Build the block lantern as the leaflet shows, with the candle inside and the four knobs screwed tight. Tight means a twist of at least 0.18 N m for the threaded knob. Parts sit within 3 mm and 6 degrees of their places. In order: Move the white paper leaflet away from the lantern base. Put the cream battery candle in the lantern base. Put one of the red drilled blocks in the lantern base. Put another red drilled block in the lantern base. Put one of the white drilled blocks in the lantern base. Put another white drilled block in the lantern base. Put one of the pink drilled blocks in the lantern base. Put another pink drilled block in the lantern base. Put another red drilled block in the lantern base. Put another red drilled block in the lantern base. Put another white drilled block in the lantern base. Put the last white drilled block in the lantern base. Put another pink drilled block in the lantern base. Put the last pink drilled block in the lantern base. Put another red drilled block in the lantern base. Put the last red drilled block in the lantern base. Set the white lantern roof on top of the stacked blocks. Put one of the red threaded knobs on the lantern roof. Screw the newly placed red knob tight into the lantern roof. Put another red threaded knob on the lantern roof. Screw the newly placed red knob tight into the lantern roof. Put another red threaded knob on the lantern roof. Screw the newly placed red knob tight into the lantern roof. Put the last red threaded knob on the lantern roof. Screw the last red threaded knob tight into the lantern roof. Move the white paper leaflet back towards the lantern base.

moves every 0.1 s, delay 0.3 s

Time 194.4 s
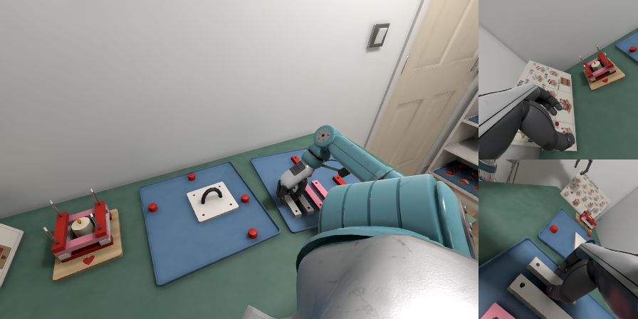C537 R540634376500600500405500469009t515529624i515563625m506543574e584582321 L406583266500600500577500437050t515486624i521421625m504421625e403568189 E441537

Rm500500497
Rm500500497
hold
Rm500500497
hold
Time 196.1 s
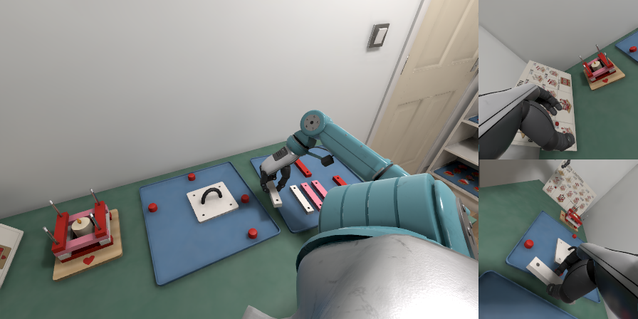C537 R522619374501600500401501487008t515531624i516562625m506545563e584580322 L406583266500600500577500437050t515486624i521421625m504421625e403568189 E441537

R448482493500516501500
R447483493500516501500
R446485492500517501500
R447487492500516501500
R456490494500514501500
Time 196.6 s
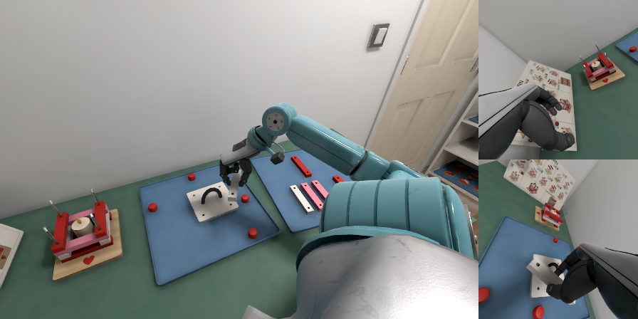C537 R495608369501600500401501516008t515531624i516562625m506545563e578577332 L406583266500600499577500437050t515486624i521421625m504421625e403568189 E441537

R466492497501512501500
R470494498501510501500e469510510
R464495496500511500500e456534505
R454495494500514500500e440539502
R446493492500516500500
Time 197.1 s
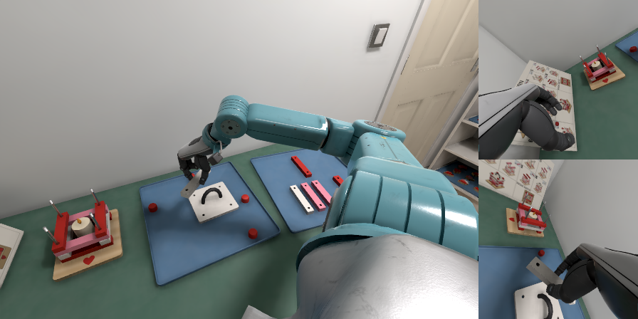C537 R471602365500600500409500541008t515531624i516562625m506545563e564563347 L406583266500600499577500437050t515486624i521421625m504421625e403568189 E441537

R444493492500517500500
R445496492501517500500e432509494
R445497492501517500500e435502491
R446497492501517500500
R446498492501516500500
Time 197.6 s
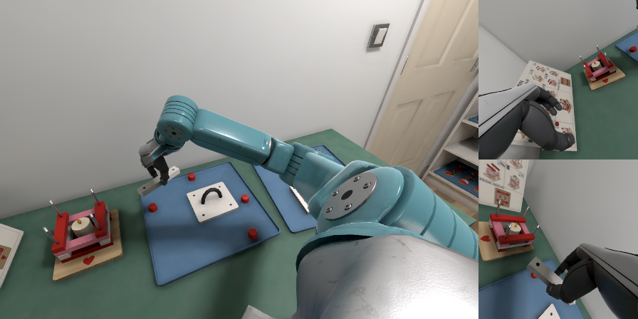C537 R449599362500600499421501561008t515531624i516562625m506545563e533579347 L405583266500600499577500437050t515486624i521421625m504421625e403568189 E441537

R447499492501515501500
R450501493500513501500
R454503494500510500500
R458504494500506500500
R464505495
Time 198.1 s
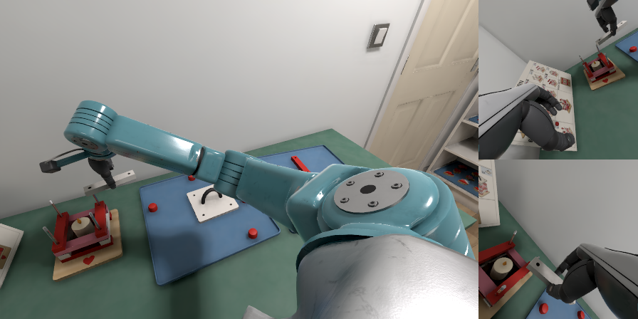C537 R417597357500600500445500583008t515531624i516562625m506545563e499577338 L406583266500600499577500437050t515486624i521421625m504421625e403568189 E441537

R470506497
R480506499
R491504500
Rt503515496
hold
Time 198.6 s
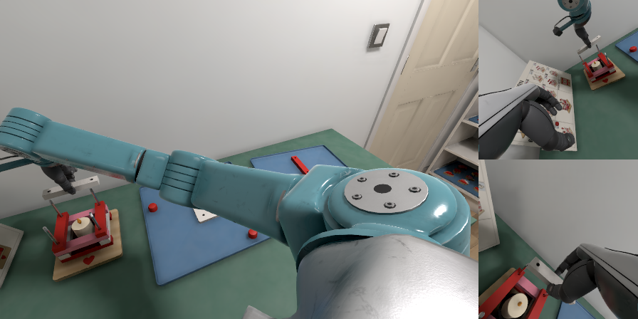C537 R396598353500600499454501589008t515531624i516562625m506545563e478568326 L406583266500600500577500437050t515486624i521421625m504421625e403568189 E441537

hold
hold
hold
hold
R500504500501500499500
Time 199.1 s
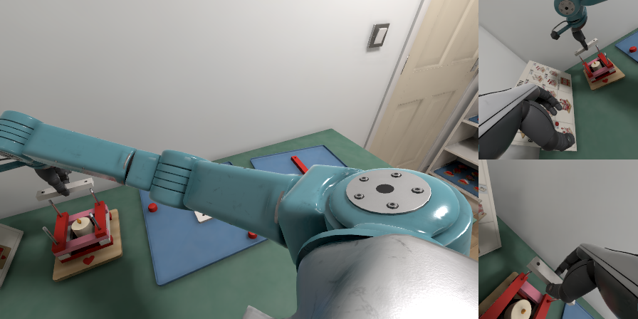C537 R394599353500600500453500588008t516531624i516562625m506545563e477567324 L406583266500600500577500437050t515486624i521421625m504421625e403568189 E441537

R501508501501499499500
R501509501
R500508501
R500507500
R500507500
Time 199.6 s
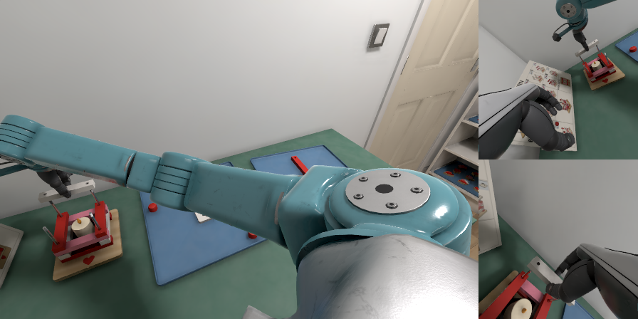C537 R394601353501600500453500588008t516531624i516562625m506545563e477567324 L406583266500600500577500437050t515486624i521421625m504421625e403568189 E441537

hold
hold
hold
R500500500t501516495
hold
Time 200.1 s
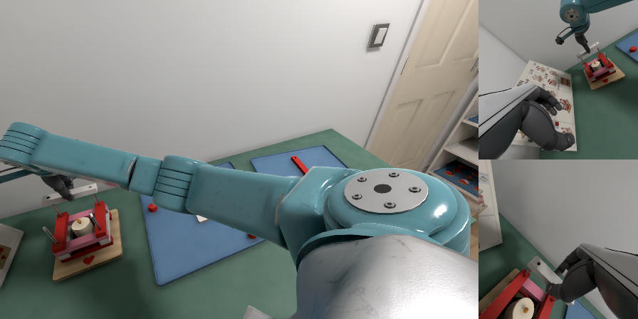C537 R394604354501600500452500588008t516531624i516562625m506545563e477569324 L406583266500600500577500437050t515486624i521421625m504421625e403568189 E441537

hold
R500508500
R500516500
R500521500
R500521500
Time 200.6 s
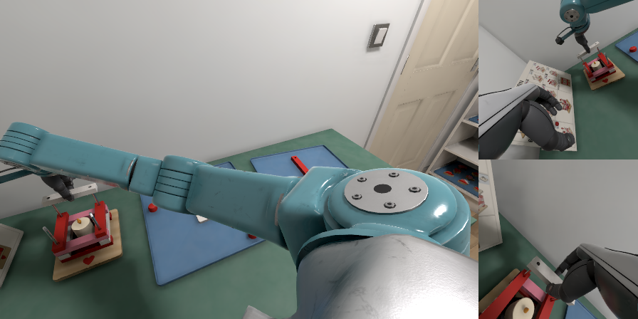C537 R394604354501600500452500588008t516531624i516562625m506545563e477569324 L406583266500600500577500437050t515486624i521421625m504421625e403568189 E441537

R500520500
R500516500
R500512500
R500508500t500512497i501489497
R500504500t500504499i500496499
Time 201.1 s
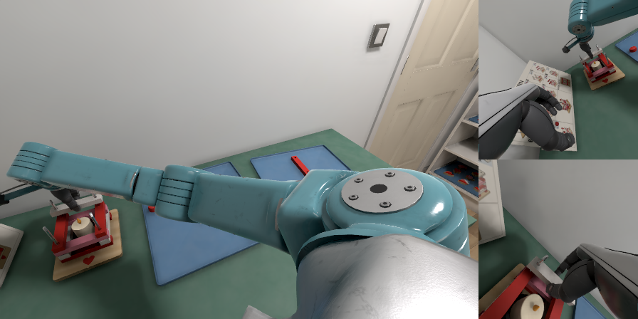C537 R394614353501600500452500588008t516531624i516562625m506545563e478573322 L406583266500600500577500437050t515486624i521421625m504421625e403568189 E441537

Rt500499500i500501500
Rt500499500
Rt500498500i500502500
Rt500498500i500502500
Rt500498500i500502500
Rt500498500m500500501
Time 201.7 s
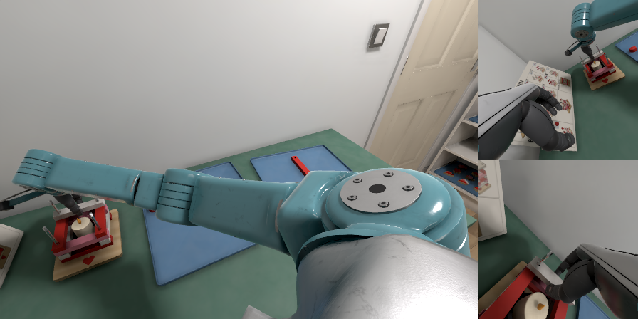C537 R394618354501600500452500588010t516529624i516564625m506545563e478574322 L406583266500600500577500437050t515486624i521421625m504421625e403568189 E441537

Ri500501500m500499505
Ri500501500m500500506
Rm500499504
Ri500501500m500500507
hold
Rm500500505
hold
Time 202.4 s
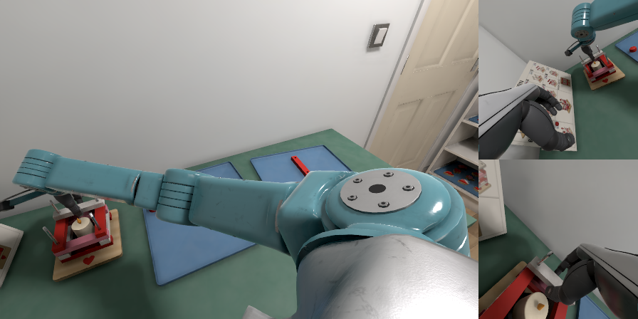C537 R394618354501600500452500588014t515526624i516567625m506544568e478574322 L406583266500600500577500437050t515486624i521421625m504421625e403568189 E441537

hold
R500487500
R500473500
R500463500e498484508
R502461500500499500500
R515467502500496500500
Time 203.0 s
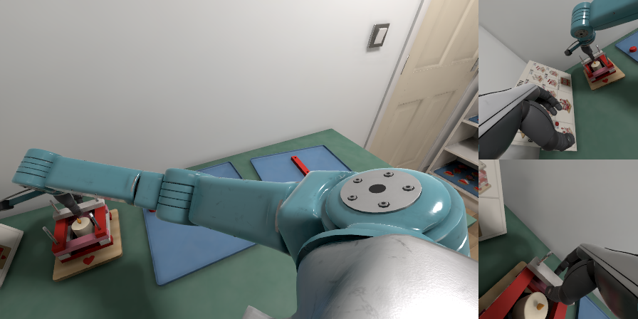C537 R394616353501600500452500588014t515526624i516568625m506543574e478573322 L406583266500600500577500437050t515486624i521421625m504421625e403568189 E441537

R530480505499492500500
R544495508498489501500
R550504508498488501500
R553509508498487501500
R553509508498486501500
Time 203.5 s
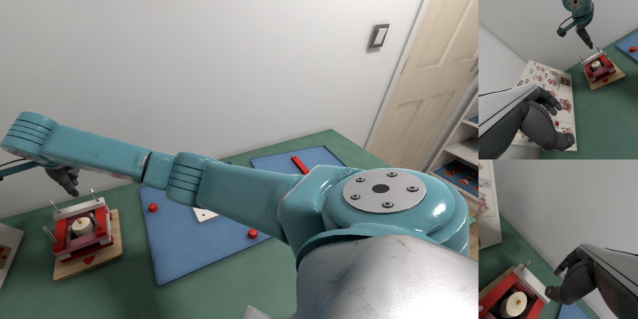C537 R400599354500600501447500585014t515526624i516568625m506543574e484571330 L406583266500600500577500437050t515486624i521421625m504421625e403568189 E441537

R553510508498487500500
R553510509498487500500e563502517
R553510509497487501500
R553509509497486501500
R553509508498486501500
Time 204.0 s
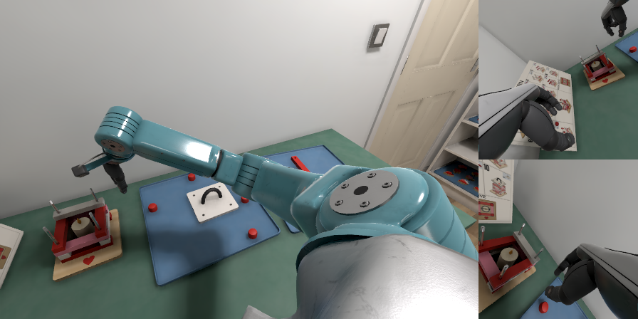C537 R427602359498600498429500570014t515526624i516568625m506543574e513581343 L405583266500600500577500437050t515486624i521421625m504421625e403568189 E441537

R553510508498487501500
R553510508497487501500
R551509509497487500500e558446501
R543507507498489500500e542424504
R533506505498491500500e520409505
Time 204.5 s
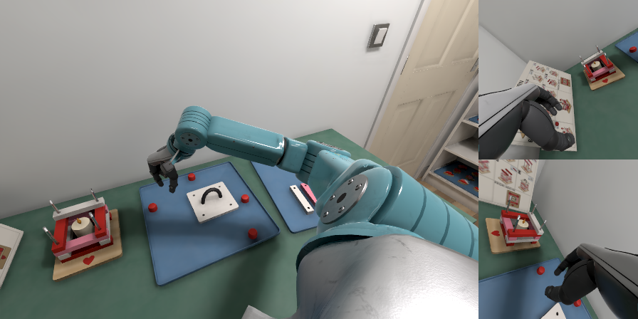C537 R452606363497600494415500553014t515526624i516568625m506543574e548575348 L406583266500600500577500437050t515486624i521421625m504421625e403568189 E441537

R529506503498492500500
R534505507498492501500
R542506509498490501500
R548508510498489501500
R550510508498488500500
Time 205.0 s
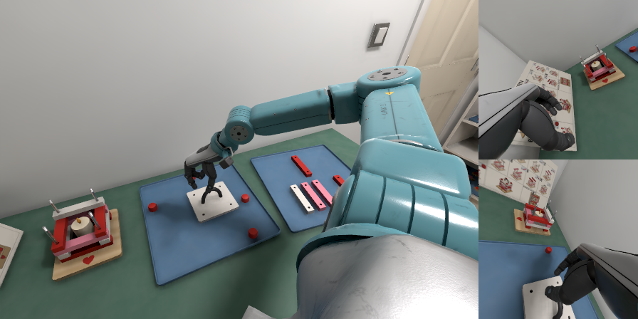C537 R475610366498599490406501534014t516526624i516568625m506543574e565536349 L406583266500600500577500437050t515486624i521421625m504421625e403568189 E441537

R550511507498487500500
R551511507498486500500
R551511507497486500500
R551511507497486500500
R551511508498486499500
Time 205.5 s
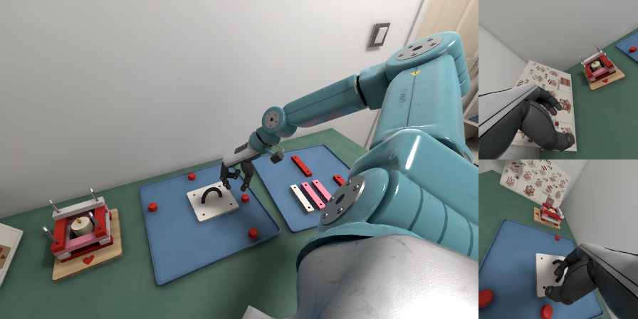C537 R501615371499599487401501514014t516526624i516568625m506543574e574528343 L406583266500600500577500437050t515486624i521421625m504421625e403568189 E441537

R552511508498486499500e505511499
R551511507498487499500e503513501
R550511507498487500500
R545510507498488499500
R535507506498490499500
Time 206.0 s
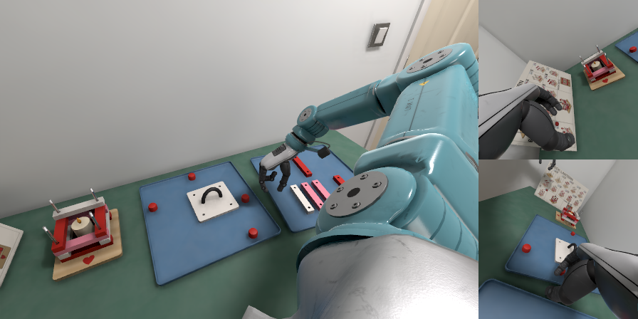C537 R528621375502598483401500488014t516526624i516568625m506543574e579532341 L406583266500600500577500437050t515486624i521421625m504421625e403568189 E441537

R523505504499494499500
hold
R502501500
hold
hold
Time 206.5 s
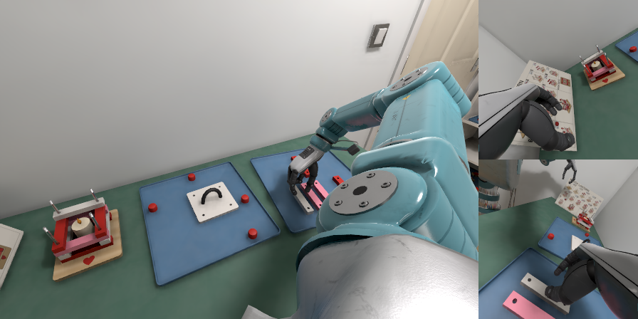C537 R548625378505598480404499471014t516526624i516568625m506543574e577538343 L405583266500600500577500437050t515486624i521421625m504421625e403568189 E441537

hold
R501507502500499500500
R501514503
R501517503
R500515502
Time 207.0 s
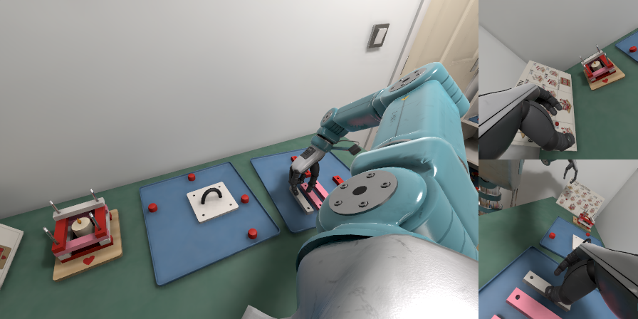C537 R549625379506598480405500470014t516526624i516568625m506543574e577538343 L405583266500600500577500437050t515486624i521421625m504421625e403568189 E441537

R501513500
R501511500
R499507501
hold
hold
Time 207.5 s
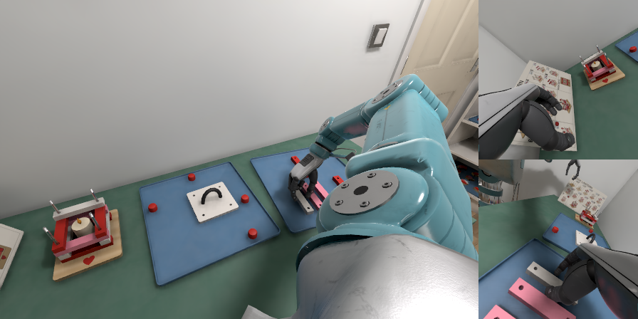C537 R550634380506598480405500469014t516526624i516568625m506543574e573543346 L405583266500600500577500437050t515486624i521421625m504421625e403568189 E441537

Rt500503500i500498500
Rt500505500i500496500
Ri500496500
Rt500504500i500495500
Rt499500500i500499500
Rt500505498i500494498
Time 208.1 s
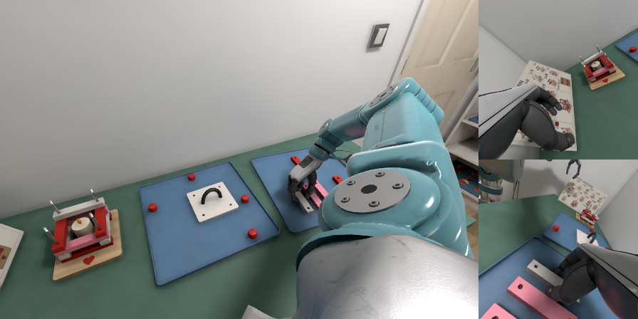C537 R550635380506598480405500469011t516528624i516567625m506543574e572545346 L405583266500600500577500437050t515486624i521421625m504421625e403568189 E441537

Rt500511496i501489496m500500497
Rt501516495i502485495
Rm500500497
Rm500500497
Rm500500497
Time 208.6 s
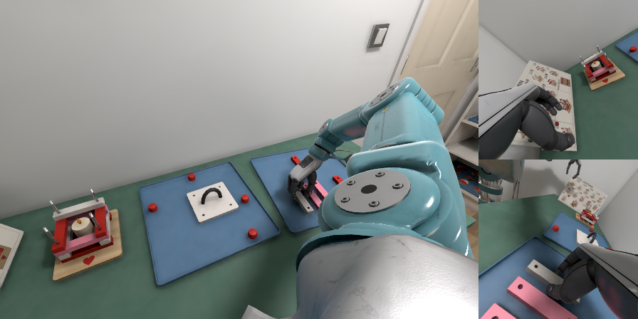C537 R550635380506598480405500469007t515531624i515563625m506543572e572545346 L405583266500600500577500437050t515486624i521421625m504421625e403568189 E441537

Rt502514496m500500497
hold
Rm500500497
hold
hold
R499487500m500500497
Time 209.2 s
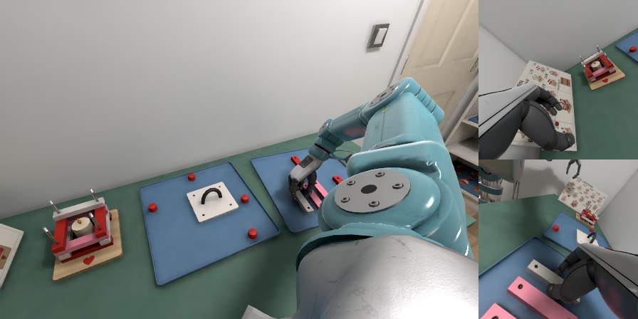C537 R550635380506598480405500469007t515531624i515563625m507544568e572545346 L405583266500600500577500437050t515486624i521421625m504421625e403568189 E441537

R496475500
R482472502500503500500
R465476505500506500500m500501499
R453482507500507500500
R448487507500508500500
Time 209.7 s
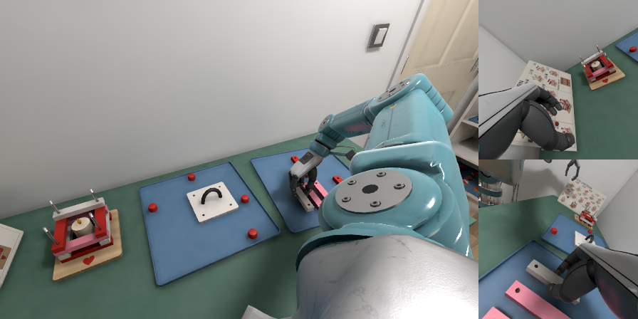C537 R549631380506598480405500469007t515531624i515563625m507544564e575542344 L405583266500600499577500437050t515486624i521421625m504421625e403568189 E441537

R446489507500509501500
R446489508500509501500
R446489508500509500500
R446489506500509500500
R446489503500510501500
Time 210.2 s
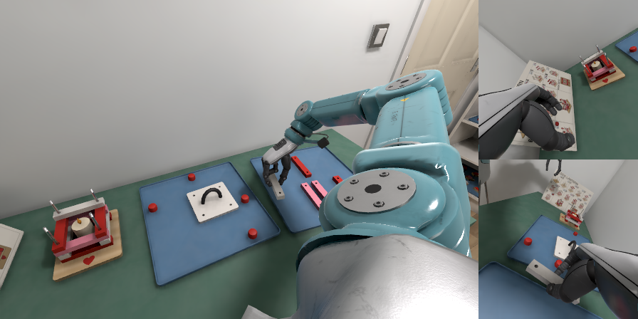C537 R525620383504598480402500482007t515531624i515563625m507545563e574541345 L405583266500600500577500437050t515486624i521421625m504421625e403568189 E441537

R446488501500511501500
R446488497500512500500
R447489493500514500500
R448489489500515501500
R449489485500516501500
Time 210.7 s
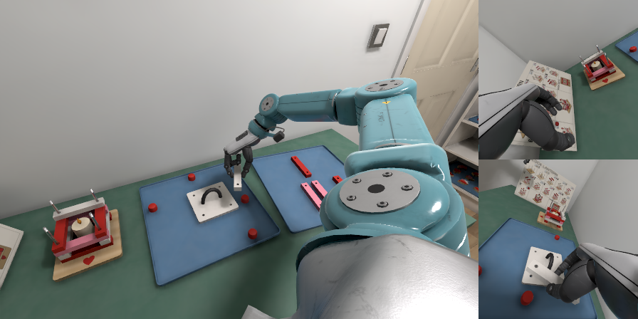C537 R496614385500598479400500499007t516531624i515563625m507545563e566545349 L405583266500600500577500437050t515486624i521421625m504421625e403568189 E441537

R449489480500517500500e485499506
R451489476500518500500e482500506
R453489473500519500500e480501506
R456491470500520500500
R457490467500520501500
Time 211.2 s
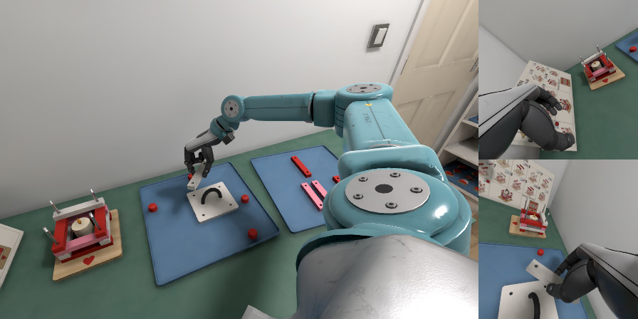C537 R468609378495598480404501526007t516531624i515563625m507545563e557547353 L405583266500600499577500437050t515486624i521421625m504421625e403568189 E441537

R458491465500521501500
R459491464500521501500
R460490464501521501500
R460490463500521500500e445503499
R460491463500521500500e440501495
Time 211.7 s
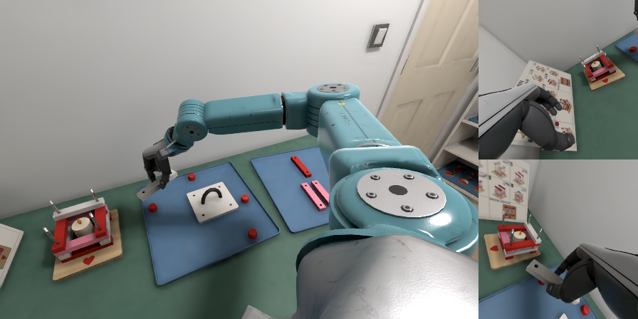C537 R447604363489598482416501555007t516531624i515563625m507545563e543549356 L405583266500600499577500437050t515486624i521421625m504421625e403568189 E441537

R460493466500518500500
R461496470500515500500
R462499476500510500500
R464501482500505500500
R468503488
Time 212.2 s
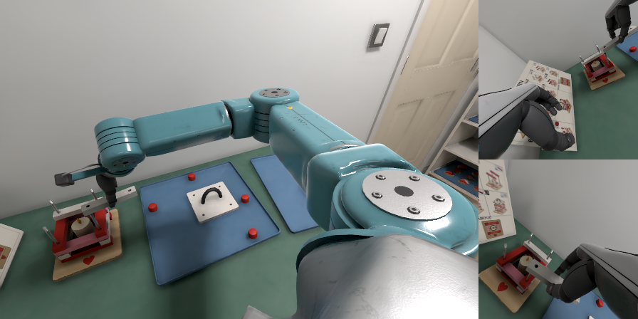C537 R424599342483598489445500583007t516531624i515563625m507545563e515550354 L406583266500600499577500437050t515486624i521421625m504421625e403568189 E441537

R474503491
R486502495
hold
R500500500
hold
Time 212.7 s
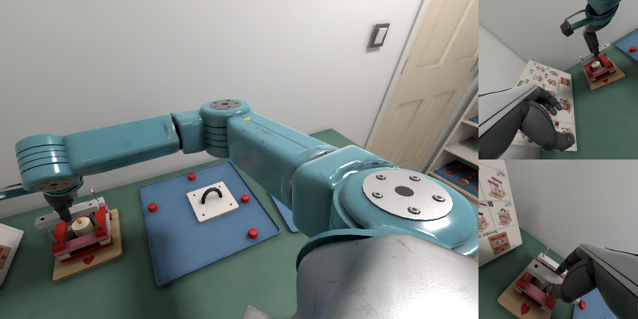C537 R407599333482598490453501588007t516531624i515563625m507545563e494552344 L406583266500600500577500437050t515486624i521421625m504421625e403568189 E441537

hold
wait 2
R499504502501501500500
R498508503e499500499
R499509502
R500507501
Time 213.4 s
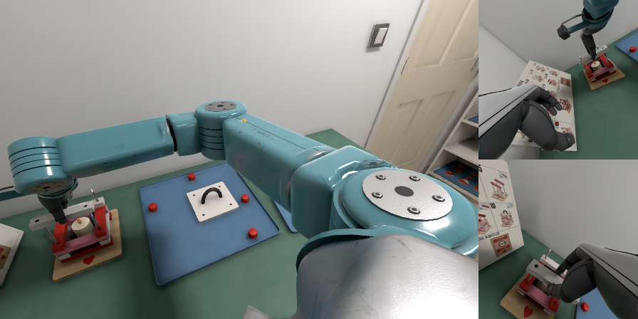C537 R405599333482598490453500588007t516531624i515563625m507545563e493553344 L406583266500600500577500437050t515486624i521421625m504421625e403568189 E441537

R500507501
R500506500
R500504500
hold
hold
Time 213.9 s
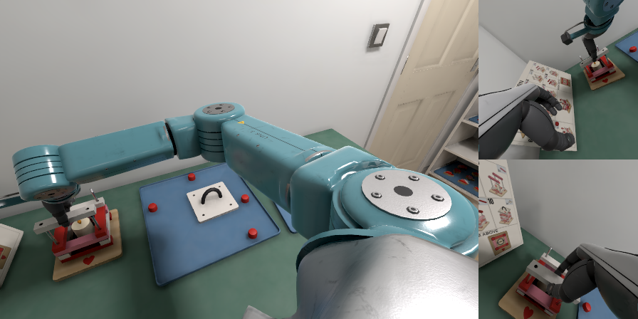C537 R404603333482598491454499589007t516531624i515563625m507545563e493554343 L406583266500600500577500437050t515486624i521421625m504421625e403568189 E441537

hold
hold
R500508501
R500516501
R500521500t500515495i502487496
R500522500
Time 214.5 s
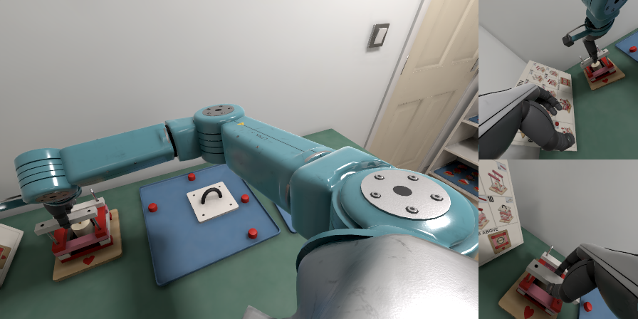C537 R404604333482598491454499589007t516531624i515563625m507545563e493554343 L406583266500600500577500437050t515486624i521421625m504421625e403568189 E441537

R500520500
R500516500
R500512500
R500508500t501511497i502490497
R500504500t500504499i500497499
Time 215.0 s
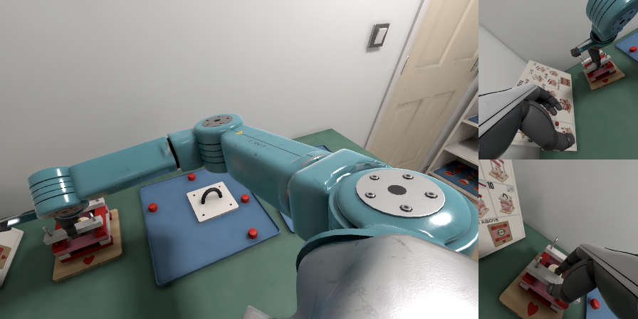C537 R404614333482598491454500589007t515531624i515563625m507545563e493559342 L406583266500600500577500437050t515486624i521421625m504421625e403568189 E441537

Rt500499500i500501500
Rt500499500i500501500
Rt500498500i500501500
Rt500498500i500502500
hold
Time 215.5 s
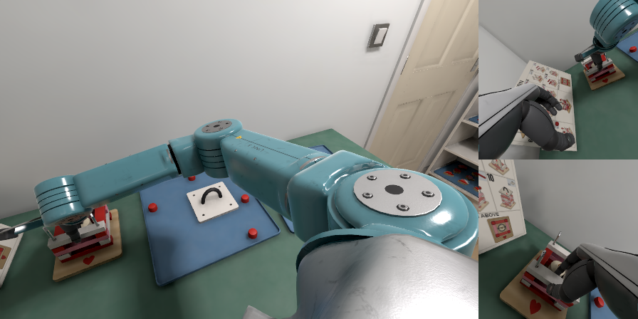C537 R404618333482598491454499589009t515530624i515565625m507545563e493561342 L406583266500600500577500437050t515486624i521421625m504421625e403568189 E441537

hold
Rt500498500m500499505
Rm500498507
Ri500501500m500498508
Rt500499500m499500507
Rm499501504
Rm500500502
Rm500501502
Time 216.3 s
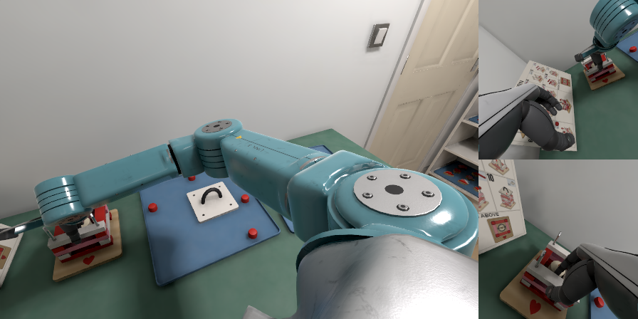C537 R404618333482598491454499589013t515527624i515567625m507542569e493561342 L406583266500600500577500437050t515486624i521421625m504421625e403568189 E441537

hold
Re502509498
Re504522495
R500501500e505529491
Re504530489
Re503529487
